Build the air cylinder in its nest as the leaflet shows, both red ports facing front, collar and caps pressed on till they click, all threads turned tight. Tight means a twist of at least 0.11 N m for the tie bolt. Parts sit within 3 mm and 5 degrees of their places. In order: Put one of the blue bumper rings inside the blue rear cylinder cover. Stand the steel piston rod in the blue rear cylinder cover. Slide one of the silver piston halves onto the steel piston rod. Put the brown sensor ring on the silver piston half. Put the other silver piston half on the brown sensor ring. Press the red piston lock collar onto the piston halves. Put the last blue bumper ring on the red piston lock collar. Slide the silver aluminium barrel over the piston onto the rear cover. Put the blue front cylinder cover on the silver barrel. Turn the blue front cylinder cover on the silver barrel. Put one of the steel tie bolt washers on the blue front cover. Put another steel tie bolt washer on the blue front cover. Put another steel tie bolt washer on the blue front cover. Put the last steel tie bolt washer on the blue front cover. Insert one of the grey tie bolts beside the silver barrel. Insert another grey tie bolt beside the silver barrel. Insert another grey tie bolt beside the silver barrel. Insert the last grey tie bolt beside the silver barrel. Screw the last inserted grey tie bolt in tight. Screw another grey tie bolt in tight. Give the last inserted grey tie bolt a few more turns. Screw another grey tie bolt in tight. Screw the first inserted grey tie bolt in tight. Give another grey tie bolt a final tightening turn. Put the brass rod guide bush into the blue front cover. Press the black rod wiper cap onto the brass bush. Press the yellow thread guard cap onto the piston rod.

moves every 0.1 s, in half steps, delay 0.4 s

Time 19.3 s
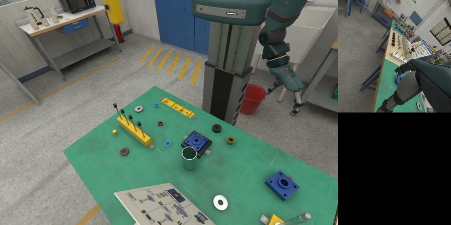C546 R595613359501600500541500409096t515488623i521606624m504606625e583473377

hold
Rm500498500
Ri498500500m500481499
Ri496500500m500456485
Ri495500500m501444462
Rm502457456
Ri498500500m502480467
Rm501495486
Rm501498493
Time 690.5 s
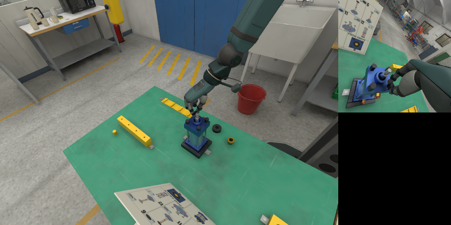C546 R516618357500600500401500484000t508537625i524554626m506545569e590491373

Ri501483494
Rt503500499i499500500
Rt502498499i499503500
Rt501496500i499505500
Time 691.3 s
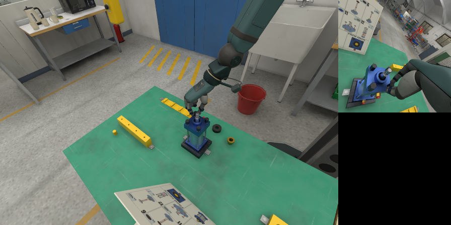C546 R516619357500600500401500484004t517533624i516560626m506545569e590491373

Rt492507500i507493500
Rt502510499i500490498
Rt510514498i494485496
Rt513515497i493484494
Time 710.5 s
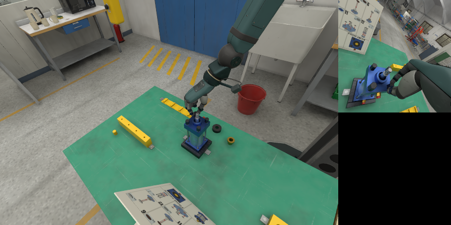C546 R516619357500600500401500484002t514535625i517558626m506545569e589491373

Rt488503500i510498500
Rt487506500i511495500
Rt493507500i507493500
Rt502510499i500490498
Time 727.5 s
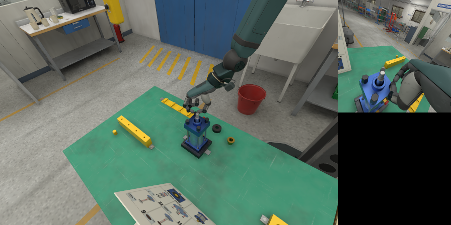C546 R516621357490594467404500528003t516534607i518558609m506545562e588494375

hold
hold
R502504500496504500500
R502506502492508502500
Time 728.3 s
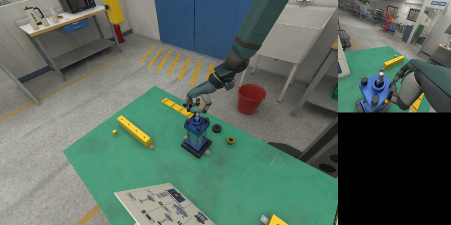C546 R516621357486592463406500534003t516534607i518559609m506545562e588494375

R502506500
hold
hold
R500500500500500500500
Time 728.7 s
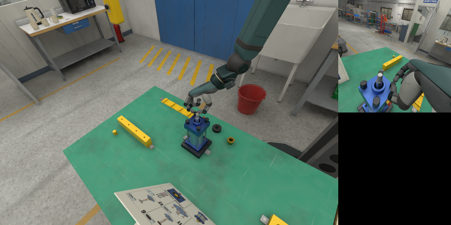C546 R516621357481588457408500540003t515534607i518559609m506545562e588495375

hold
hold
hold
R500500500500500500500t508525480
hold
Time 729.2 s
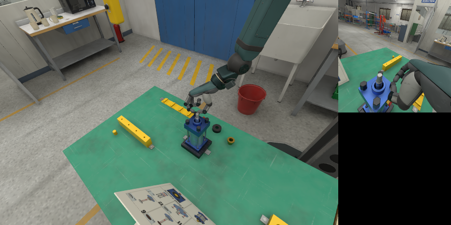C546 R516621357480588457409499541003t515534607i518559609m506545562e588495375

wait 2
R500500500t506519488i504483490
Rt502506497i501494498
Rt500499500i500501500
Rt500496500i500503500
Rt500494500i499506499m500500501
Rt501493500i499508499m500499505
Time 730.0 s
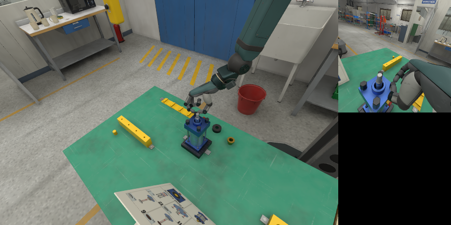C546 R516621357480588457409499541003t515534607i518559609m506545562e588495375

Rt501496499m500499506
Rt502499499i500503499m500500506
Ri500499500m500500506
Ri500499500m500500505
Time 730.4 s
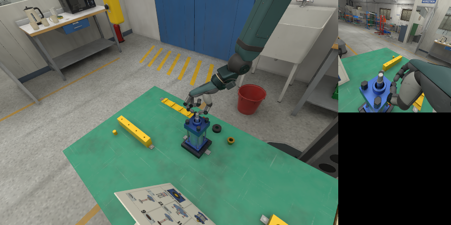C546 R516621357480588457409499541009t515530607i518563608m506545563e588495375

Rm500499504
hold
hold
R500486502498502498500i500499500m500500501
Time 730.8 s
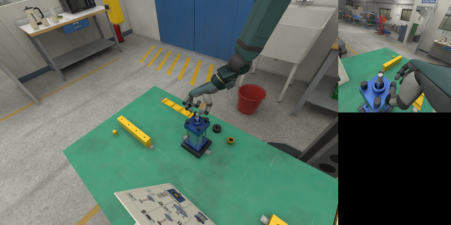C546 R516621357480588457409499541013t517528606i517567608m506544571e588495375

R500468502
R500446498504496498500
R500434492508490494500
R498440484514484490500
R496458480518478488500
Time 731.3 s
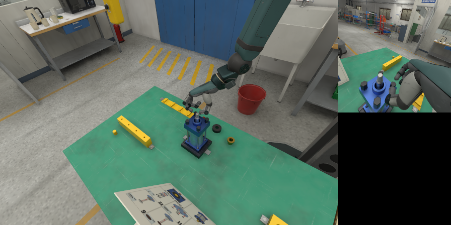C546 R516620357480588456409500542012t517528606i517566608m506543574e588494375

R496474478522474488500
R496482478522472488500
R498488478520472490500
R498492478520470492500
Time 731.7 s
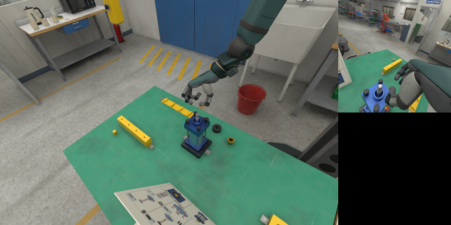C546 R517608356486591461407501536012t517528606i517566608m507543574e592483375

R498494480520470494500
R498498482520470494500
R500500482520470496500
R500500480518468498500
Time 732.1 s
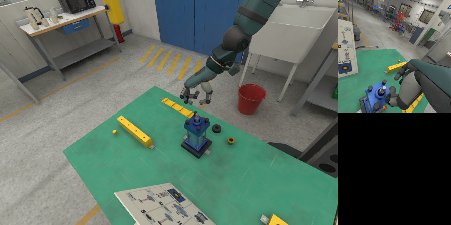C546 R516604352499596472402504519012t517528606i517566608m507543574e594480373

R500502482518468498500
R500504484518468498500
R500506482516470500500
R500506482516468502500
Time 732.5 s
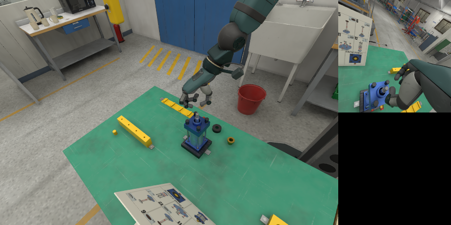C546 R516604348508599490400507494012t517528606i517566608m507543574e594480370

R502508484516468502500
R502510484516468504500
R502514484516468504500
R502516484516468504500
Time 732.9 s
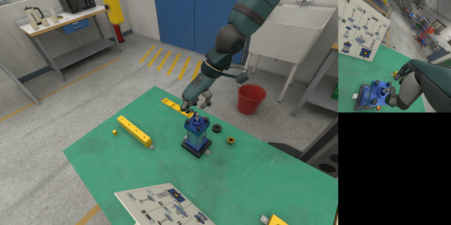C546 R516604345509599505404510472012t517528606i517566608m507543574e594482368

R502518484514470506500
R504520486514472506500
R504518488512476506500
R502512492508484504500
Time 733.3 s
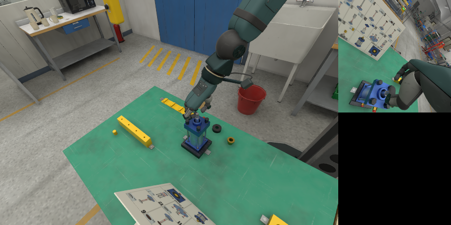C546 R517607342503598519414513451012t517528606i517566608m507543574e593484365

R502506496504492502500
hold
R500500500
hold
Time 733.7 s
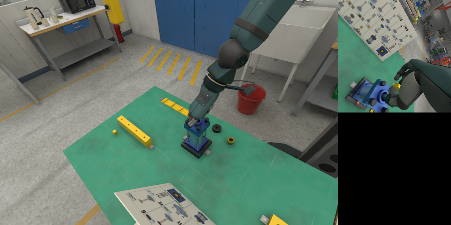C546 R517610340495596529424515437012t517528606i517566608m507543574e593488363

R500502500
R500516500
R498530502500500502500
R498536502
R500538502
